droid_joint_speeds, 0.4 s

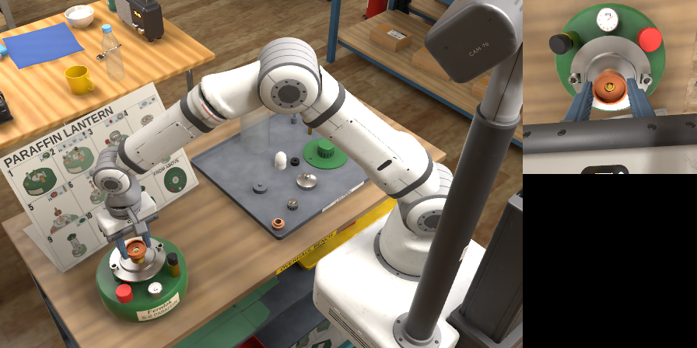R joints -52 39 90 0 51 54, 426 466 147, -1 0 -100, 4 100 -1, 43. Torso joints 559. Base. Camera -321 721 1074, 56 -45 -69, -63 -78 0

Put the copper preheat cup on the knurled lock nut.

[0.00, 0.03, 0.02, 0.00, -0.05, 0.00, 0.70, 0.000, 0.000, 0.000, 0.000]
